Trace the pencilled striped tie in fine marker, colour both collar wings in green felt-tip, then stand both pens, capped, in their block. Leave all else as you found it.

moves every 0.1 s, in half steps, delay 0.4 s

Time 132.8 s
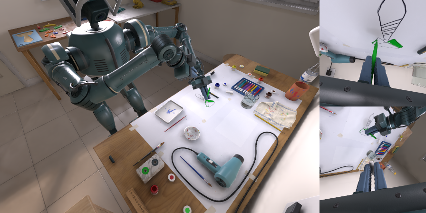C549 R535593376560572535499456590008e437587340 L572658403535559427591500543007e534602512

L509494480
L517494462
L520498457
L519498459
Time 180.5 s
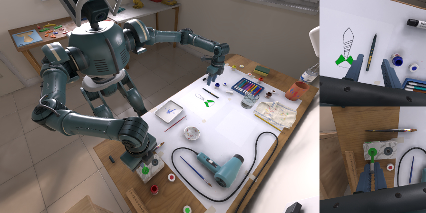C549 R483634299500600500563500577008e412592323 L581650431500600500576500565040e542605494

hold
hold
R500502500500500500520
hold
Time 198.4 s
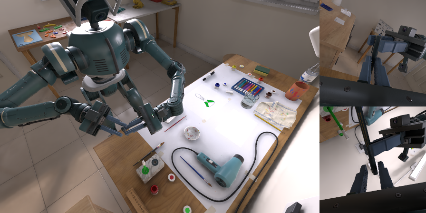C549 R468608318592521466539469587023e343604330 L466617321412511453453464581009e522620421

R504502499509494519500 L509500495487510469500
R506502500509494519500 L510500493487510469500
R504504499508494517500 L511500495488510470500
R503504500508492517500 L511498495487510471500
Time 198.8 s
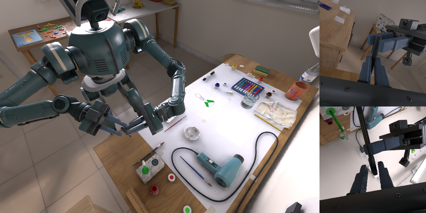C549 R468608318591528469539469587023e344602329 L467617321412518457453474584009e522617418

R503502500509492519500 L509498495485510470500
R504504502509494519500 L509498495487510469500
R504506502509494519500 L509496495488510470500
R503506500508494520500 L509494495487512471500
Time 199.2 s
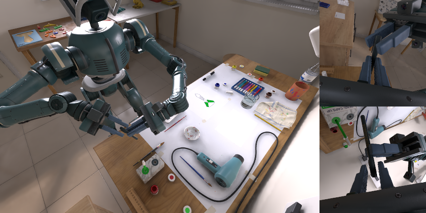C549 R469609318587543476540469586023e348600326 L470617319415534461456493590009e521609415

R503504500507492519500 L507494493487512471500
R504506502508492517500 L507494493487510471500e495462491
R503506500509494516500 L506494494488508473500
R501504501507496513500 L506496497491506479500
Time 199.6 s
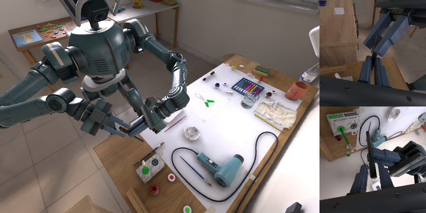C549 R470610318581556483539469586023e352598324 L472616318421549463464511593009e520602412

L503498497495504489500
R500500500500500503500
L500500500
R500500500500500500477
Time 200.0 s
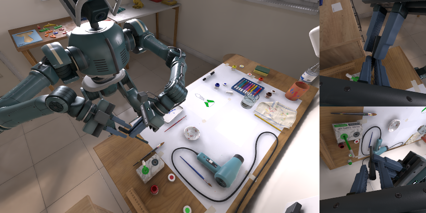C549 R471611318573567491539469587023e358597322 L473615317430562464476527593009e518595410

hold
hold
hold
hold
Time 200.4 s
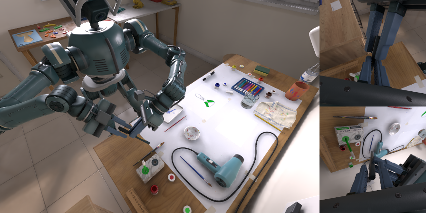C549 R471611318571570493539469587023e360596321 L474614317433565463479531593009e518593410

hold
L500500500500500500522
hold
hold
hold
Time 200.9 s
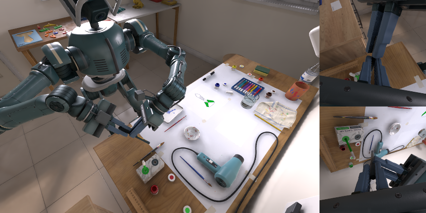C549 R471611318571570493539469587012e360597321 L474614317433565463479530593009e518593410

hold
hold
L504496502
L513488507
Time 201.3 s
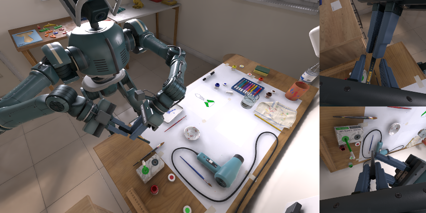C549 R471611318571570493539469587012e360597321 L474614317433565463479530593031e518593410

L528476521
L543468536
R503502500501502504500 L554470557
R507504499503502511500 L555480578
R513504499504502518500 L556490591e567506582
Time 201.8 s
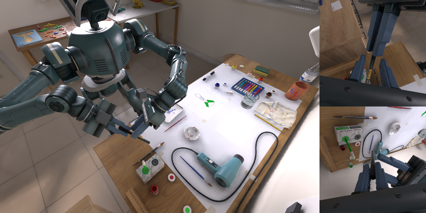C549 R471611318571570493539469587012e360597321 L476613318433565464479530593031e519593411

R518506496505504526500 L554496592
R527510494506506530500e571476485 L546498583
R536512494506504530500 L538500569
R544512494505504531500 L528498553
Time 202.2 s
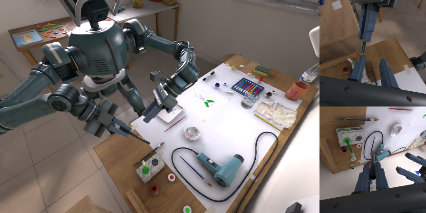C549 R472612318567574493542470586012e362596320 L487607332433564463478531593031e529593421

R551514493505506531500 L519500534
R553512491505506531500 L511500517
R548514490505504531500 L504500507
R543514493506504530500
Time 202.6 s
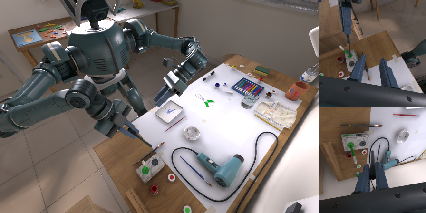C549 R478614317549587494550477583012e377592318 L496606349433564463478531593031e540594438

R538514494506506530500
R533514494505506531500
R527516496503504530500
R517520498504502521500
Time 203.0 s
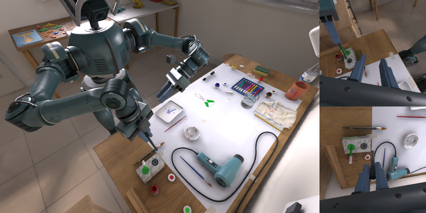C549 R489616315526596496558487581012e400586320 L498606352433564463479531593031e542595443

R507526499501502513500
R500528497500502506500
R499522499
R500512500
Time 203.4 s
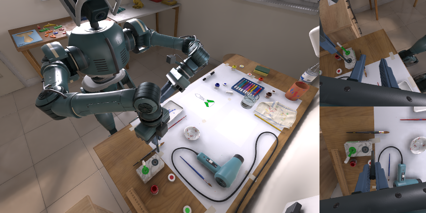C549 R495619314504600500562498578012e419582327 L498606352433564463479530593031e542595443

hold
hold
hold
R495508491
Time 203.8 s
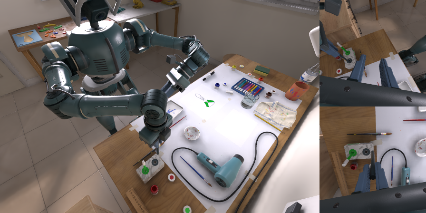C549 R496624314500600500563500577012e423584330 L498606352433564463479530593031e542595443

R488516484
R485522478
R484520477
R488516481
R492510488
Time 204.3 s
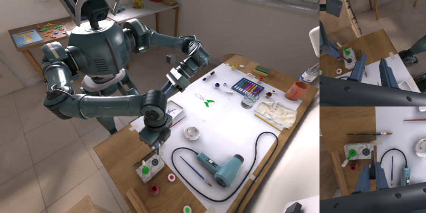C549 R495625313500600500563500577012e423584329 L498606352433564463479530593031e542595443

R497506494
hold
hold
hold
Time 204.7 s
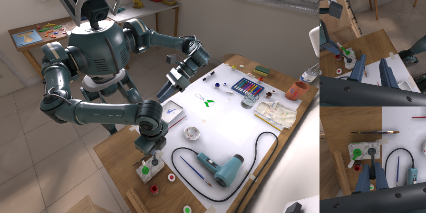C549 R492629309500600500563500577012e420587327 L498606352433564463479530593031e542595443

R501502501
R503506503
R503510500
R501508499
R501508499
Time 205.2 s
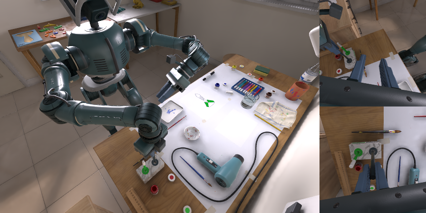C549 R492630308500600500563500577012e420587327 L498606352433564463479530593031e542595443

R501508499
R501508499
R500508500
hold
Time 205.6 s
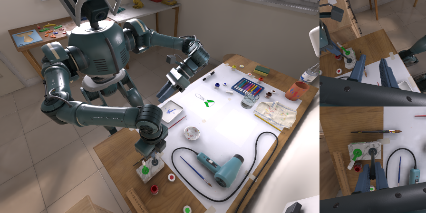C549 R492632308500600500563500577012e420588327 L498606352433564463479530593031e542595443

hold
hold
hold
R500512500
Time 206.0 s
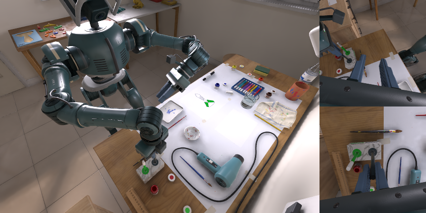C549 R492633308500600500563500577012e420589327 L498606352433564463479530593031e542595443

R500522500
R500530500
R500528500
R500522500
R500514500
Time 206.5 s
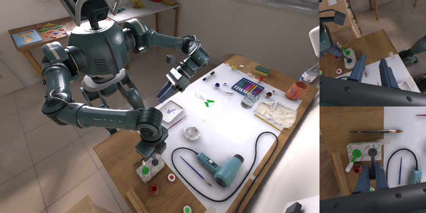C549 R492635308500600500563500577012e420589327 L498606352433564463479530593031e542595443

hold
R500502500
hold
hold
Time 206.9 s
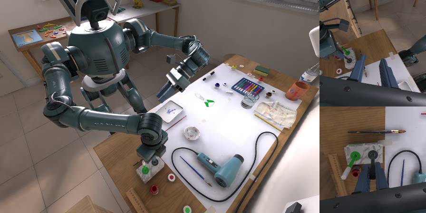C549 R492641308500600500563500578012e419592327 L498606352433564463479530593031e542595443

R500500500500500500516
hold
hold
hold
R500498500
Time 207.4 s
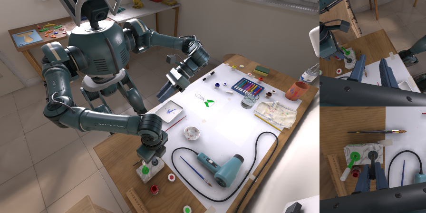C549 R492641308500600500563500578012e419593327 L498606352433564463479530593031e542595443

R500488500
R500474503
R496454507
R487440515
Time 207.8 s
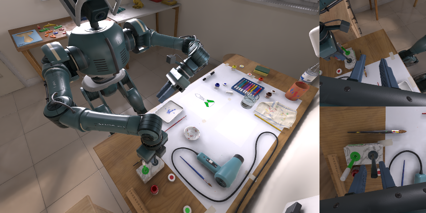C549 R492641308500600500563500578028e419593327 L498606352433564463479530593031e542595443

R467442537
R447454561500500497500
R439464569499500496500
R440470571500500497500
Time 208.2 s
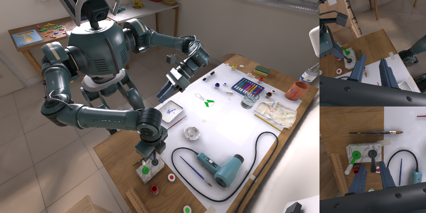C549 R492634309500600500563500577028e419590327 L498606352433564463479530593031e542595443

R446478565501500501500
R456484553503500503500e466484493
R468490536501500504500e479476498
R480494522501500504500e489480500
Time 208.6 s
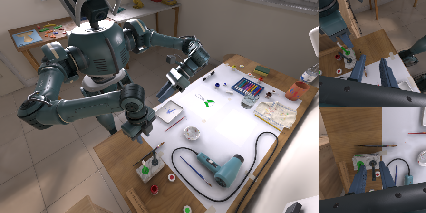C549 R481624322503600499563499578028e407587322 L498606352433564463479530593031e542595443

R491498511
hold
hold
R500500500
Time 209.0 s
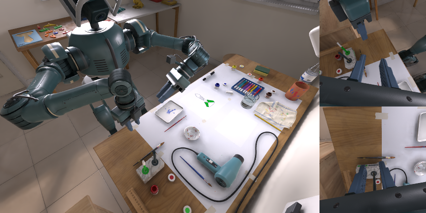C549 R472621331501600499563500577028e399583320 L498606352433564463479530593031e542596443

hold
hold
hold
hold
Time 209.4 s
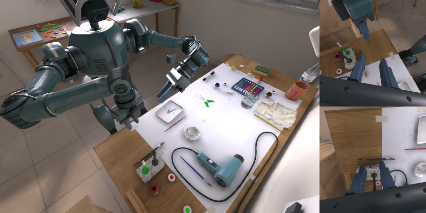C549 R471621332500600500563500577028e398582320 L498606352433564463479530593031e542595443

hold
hold
hold
hold
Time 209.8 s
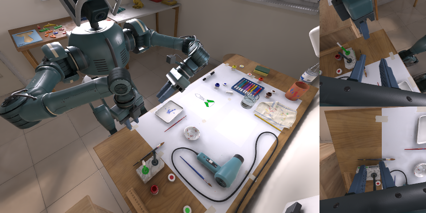C549 R471621332500600500563500577028e398582320 L498606352433564463479530593031e542595443

hold
hold
hold
hold
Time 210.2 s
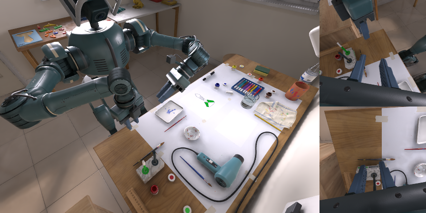C549 R471621332500600500563500577028e398582320 L498606352433564463479530593031e542595443

done
